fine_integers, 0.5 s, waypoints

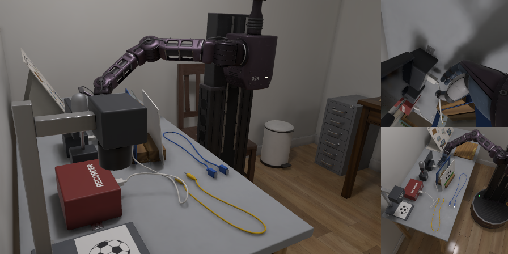R 83 -692 63, 96 -28 -5, -7 -6 -100, 22, tips 12 22 104, 17 57 105, 4 57 105, -11 57 102, -23 59 92. Base. Camera 1104 -910 445, -81 47 -35, 49 87 4
8346,-69219,6259,-11639,14254,-14380,2172,1238,2232,10419,1740,5658,10511,366,5671,10500,-1053,5690,10187,-2301,5885,9199,0,0,0

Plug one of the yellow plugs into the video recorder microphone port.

5814,-68258,9853,-11640,14227,-14387,2199,1227,2238,10422,1743,5651,10512,364,5653,10494,-1050,5610,10200,-2268,5870,9125,9,-9,0
